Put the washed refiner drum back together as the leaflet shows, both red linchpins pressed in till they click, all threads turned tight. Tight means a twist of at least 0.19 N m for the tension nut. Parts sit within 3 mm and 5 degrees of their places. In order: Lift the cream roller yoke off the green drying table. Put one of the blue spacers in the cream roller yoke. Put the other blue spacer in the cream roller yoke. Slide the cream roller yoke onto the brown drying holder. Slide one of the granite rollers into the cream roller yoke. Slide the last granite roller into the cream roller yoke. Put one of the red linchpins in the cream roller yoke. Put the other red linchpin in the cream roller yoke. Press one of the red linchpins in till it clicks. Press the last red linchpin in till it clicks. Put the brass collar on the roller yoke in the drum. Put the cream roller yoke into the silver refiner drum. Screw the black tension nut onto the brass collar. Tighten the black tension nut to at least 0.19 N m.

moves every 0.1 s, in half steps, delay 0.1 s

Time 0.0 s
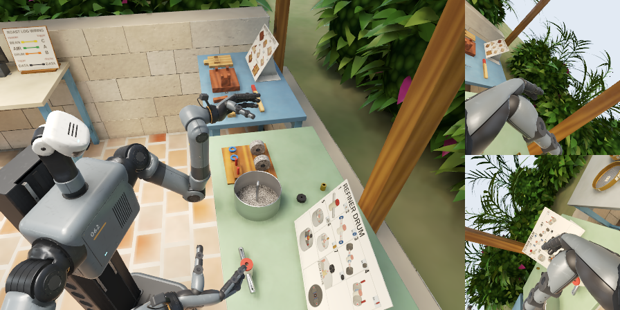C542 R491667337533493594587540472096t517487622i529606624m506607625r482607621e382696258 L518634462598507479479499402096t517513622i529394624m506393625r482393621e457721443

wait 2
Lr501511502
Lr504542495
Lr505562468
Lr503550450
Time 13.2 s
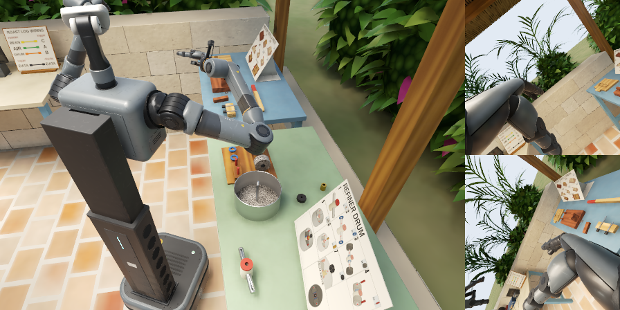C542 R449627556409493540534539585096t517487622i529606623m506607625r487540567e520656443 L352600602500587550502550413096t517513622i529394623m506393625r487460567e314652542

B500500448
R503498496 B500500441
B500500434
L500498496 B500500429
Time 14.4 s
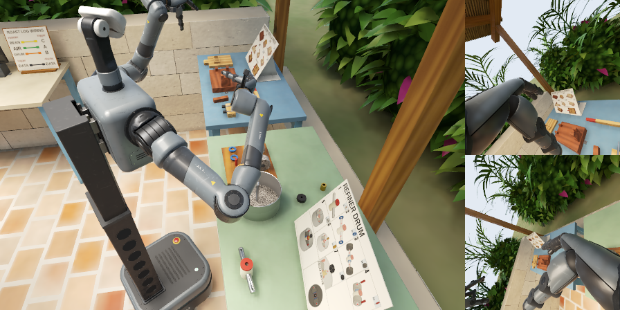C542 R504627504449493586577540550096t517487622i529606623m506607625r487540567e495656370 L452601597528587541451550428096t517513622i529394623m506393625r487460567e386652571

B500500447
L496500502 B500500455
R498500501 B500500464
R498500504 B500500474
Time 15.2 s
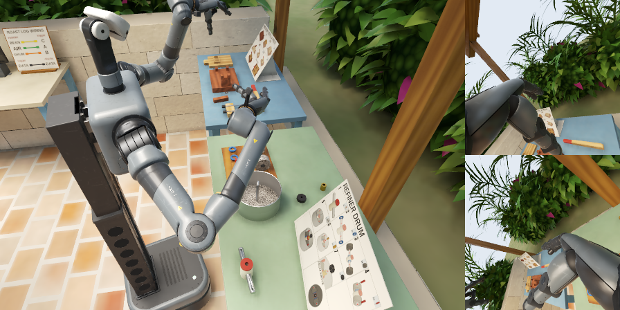C542 R515628478469493595586540531096t517487622i529606623m506607625r487540567e476656350 L484601581537587534436550441096t517513622i529394623m506393625r487460567e414652570

hold
R500500500
L500500497
hold
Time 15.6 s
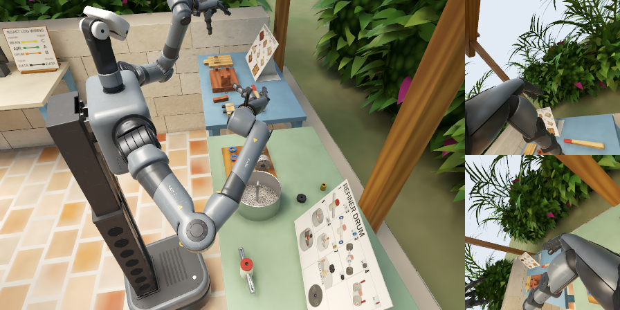C542 R514628478469493595586540531096t517487622i529606623m506607625r487540567e476656350 L483601581537587534436550441096t517513622i529394623m506393625r487460567e413652570

hold
hold
E491501
E467504
E434509
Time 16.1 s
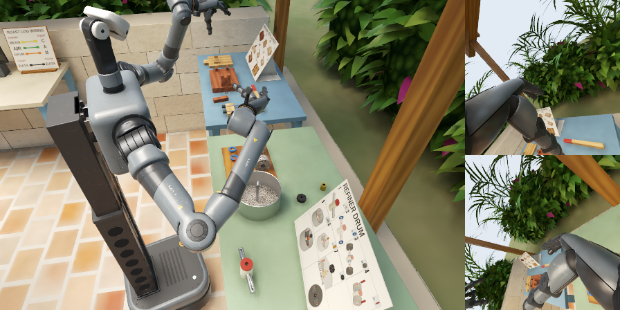C542 R514628479469493595586540531096t517487622i529606623m506607625r487540567e476656350 L483601581537587534437550441096t517513622i529394623m506393625r487460567e413652570

E401513
E377516
E367517
E371517
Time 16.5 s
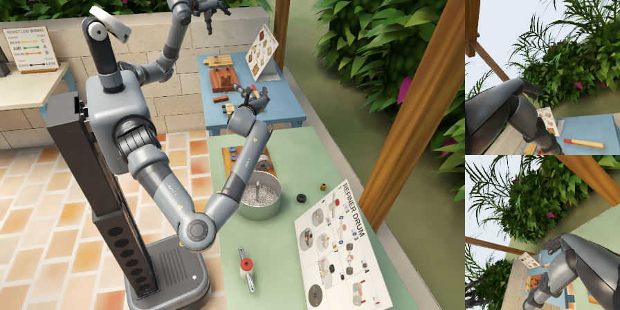C542 R514628478469493595586540531096t517487622i529606623m506607625r487540567e476656350 L483601581537587534436550441096t517513622i529394623m506393625r487460567e413652570

E390515
E421511
E456506
hold
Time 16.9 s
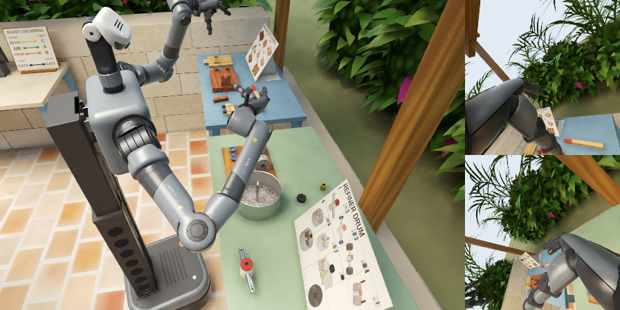C542 R514628478469493595586540531096t517487622i529606623m506607625r487540567e476656350 L483601581537587534436550441096t517513622i529394623m506393625r487460567e413652570

hold
hold
hold
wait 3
R500492500506500506500
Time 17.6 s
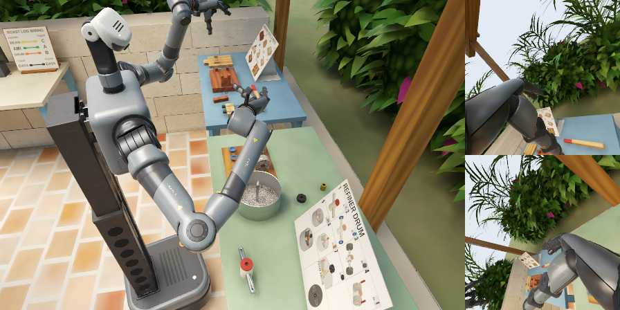C542 R514628478469493595586540531096t517487622i529606623m506607625r487540567e476656350 L483601581537587534436550441096t517513622i529394623m506393625r487460567e413652570

R498478502516500518500e500502502
R500462502528500530500e502500502
R504448498538500544500e502506504
R514438492550500562500e502510506
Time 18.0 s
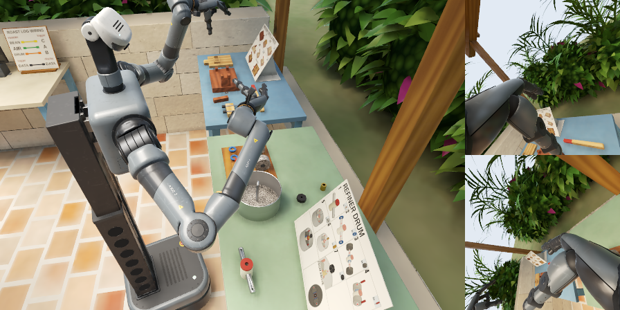C542 R514622479471478593581547536096t517487622i529606623m506607625r487540567e476656350 L483601581537587534436550441096t517513622i529394623m506393625r487460567e413652570

R526430484559500576500e502512508
R544432474567498588500e502514510
R562444464573498601500e502516512
R582464455579498615500
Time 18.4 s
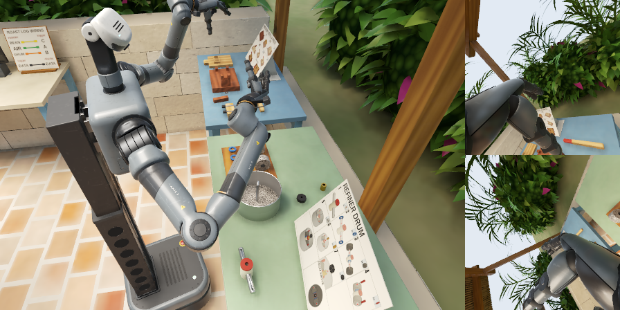C542 R521606475498432573547564561096t517487622i529606623m506607625r487540567e477658352 L483601581537587534436550441096t517513622i529394623m506393625r487460567e413652570

R598494449583498623500
R608530449585500629500
R608568453587502633500
R596606461585506633500e502522518
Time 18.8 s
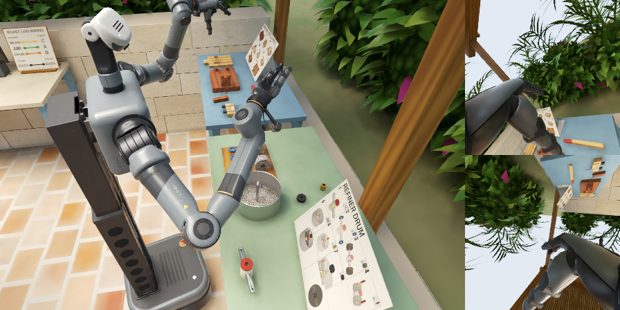C542 R545604463568432527496534594096t517487622i529606623m506607625r487540567e478661355 L483601581537587534437550441096t517513622i529394623m506393625r487460567e413652570

R576636473583512633500e504516514
R550654484575518629500e504512514
R522664494567522622500e504512514
R496662500559526614500e502512512
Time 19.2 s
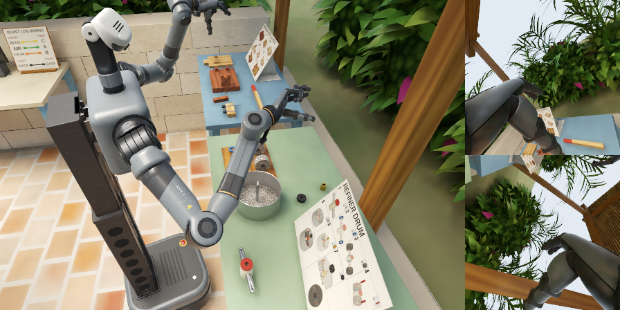C542 R563635456598518501505467594096t517487622i529606623m506607625r487540567e478666359 L483601581537587534436550441096t517513622i529394623m506393625r487460567e413652570

R478652504549530604500e502514514
R466634506541532592500e500514514
R460614508531530580500e500512512
R460592506524526566500e500510510
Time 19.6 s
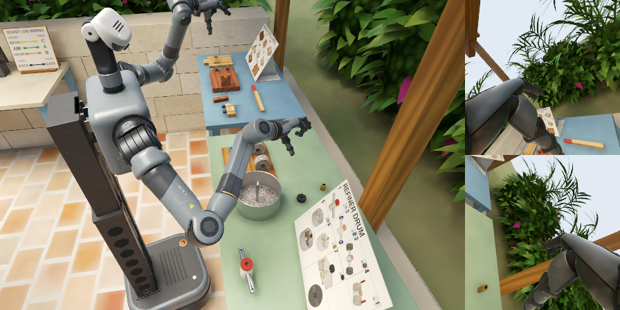C542 R558671456556583504557459571096t517487622i529606623m506607625r487540567e478669361 L483601581537587534436550441096t517513622i529394623m506393625r487460567e413652570

R464568506516522552500e500508508
R470548504510516538500e500506506
R482526502506508522500e502502504
R492510500
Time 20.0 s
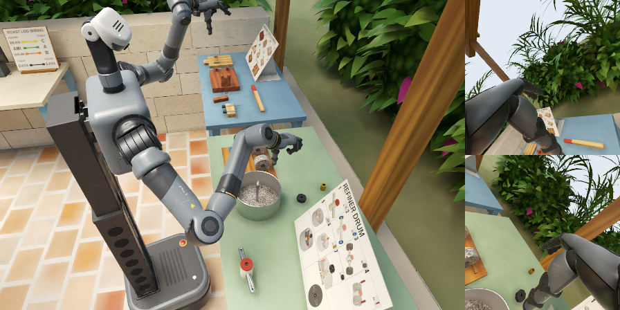C542 R549688458518598509581480555096t517487622i529606623m506607625r487540567e478671363 L483601581537587534437550441096t517513622i529394623m506393625r487460567e413652570

hold
hold
R496504488498490500500t500502501i500499501m500498500 L502526490500508504500t500498501i500501501m500502500
R490508476498480500500t500507502i499493501m500493500 L504556480500516506500t500493502i499507501m500507500
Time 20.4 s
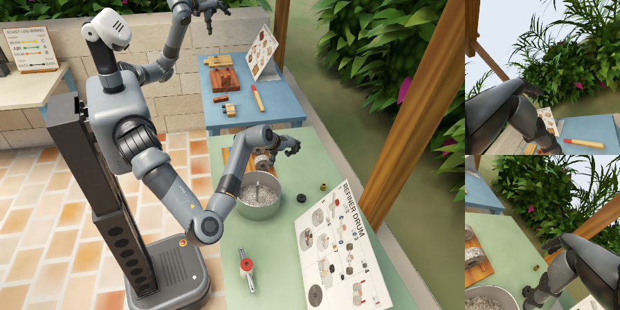C542 R547690458514598510582482554096t517487622i529606623m506607625r487540567e478671363 L483601581537587534436550441096t517513622i529394623m506393625r487460567e413652570

R484510466498470498500t500511502i499489501m500488500 L506578470500522508500t500489502i499511501m500512500
R480514460496464498500t500510501i499486501m500488500 L506588464498526510500t500490501i499514500m500512500
R480516458496462498500t500512500i499488500m500488500 L508594464498526512500t500488500i499512500m500512500
R482516460498462498500t500510500i500496500m500495500 L510596466500526512500t500490500i499510500m500512500
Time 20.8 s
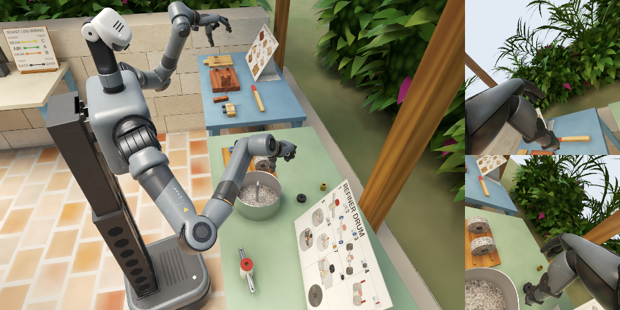C542 R544692451513599510569483571081t517498624i528594625m506595625r487540567e473666354 L485617575536589527425545452080t517502624i528407625m506405625r487460567e408664565

R482516460498462500500t500503500i500497500m500495500 L510596466500528512500t500490500m500505500
R482516458496464500500i500500499m500499500 L508596464498528512500t500496500m500505500
R482516458496464500500t500505500i500496500m500497500r500500499 L508596464498526512500t500497500
R482516458496462500500t500500499i500499500r500501500 L510596464498526512500t500499500i500502500m500502500
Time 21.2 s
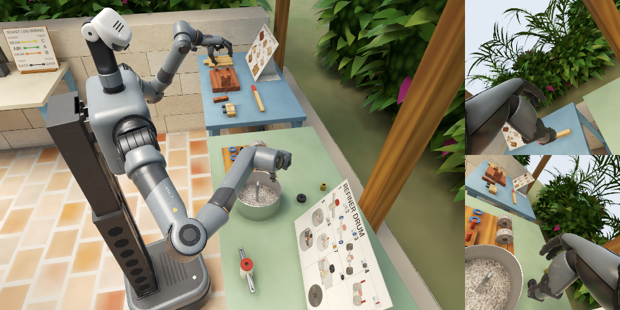C542 R540696441511599512545484588067t517505624i527587625m506588625r487540567e469655344 L487639567533592520413537469059t517491624i527416625m506415625r487460567e398676558

R482516458496462500500t500502500i500497500m500498500 L510596464498528512500t500493500i500505500m500504500r500500498
R482516458496462500500t500510500i500494500m500493499r500500498 L510596466498528512500t500501500i500501500m500501500r500500499
R482516458496462500500t500501500i500501500m500499500r500499500 L510596466500526512500t500501500i500499500m500499500r500500501
R482516458496462500500 L510596464500526512500r500500501
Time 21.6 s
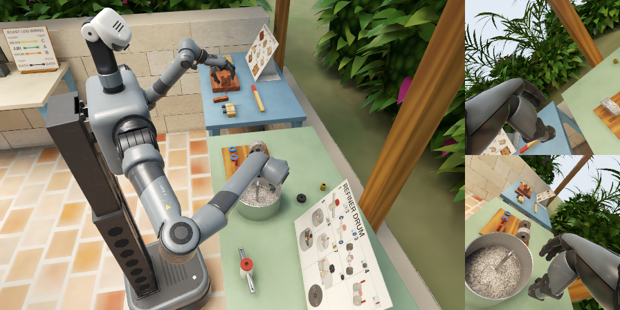C542 R536699432509599513518486597058t517509624i527583625m506585624r487541566e467648340 L490660559527595512405529488052t517487624i527420625m506419625r487460566e388684552

R482516458496462500500 L510596464498528512500m500499500
R482516458496462500500i500501500 L510596464498528510500i500499500
R480518458496462500500m500501500 L510598464498526510500
R480518458496462500500 L510596464498526512500
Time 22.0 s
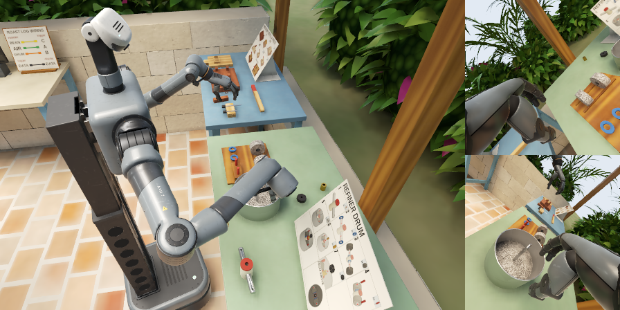C542 R532703423506599513489488599061t517508624i527586625m506585625r487540566e465649340 L492682551520598507402520508056t517490624i527418625m506417625r487460567e382686547

R482516458494462500500 L512596462498528512500
R482516458494462500500 L512596462500528510500
R482518458494462500500 L512598464500528510500
R482518458496462500500 L510596464498528512500e516506492
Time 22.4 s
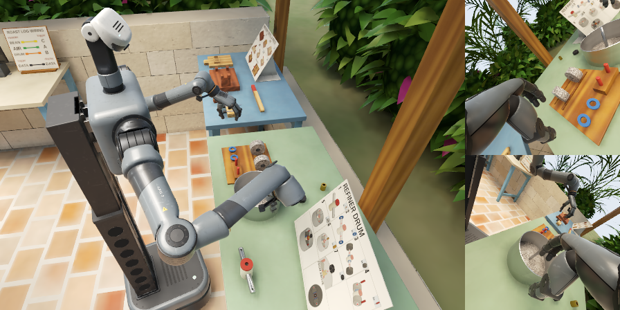C542 R528706413504599512461491592062t517508624i527586625m506586625r487540566e465649340 L494704542512599502405511528056t517490624i527417625m506417625r487460567e381687546

R482516458496462500500 L510594462498526512500
R480518458494462500500 L510592462498526510500
R480518458494462500500 L508578470500522508500
R482516460496464500500 L506556478500516506500
